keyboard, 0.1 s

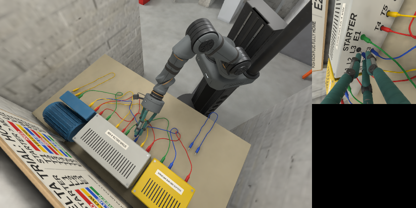R -73 703 191, -44 57 -69, -57 41 71, 16. Base. Camera 831, 2 90 45, 100 -3 0

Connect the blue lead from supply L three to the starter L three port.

> a2 s3 x16
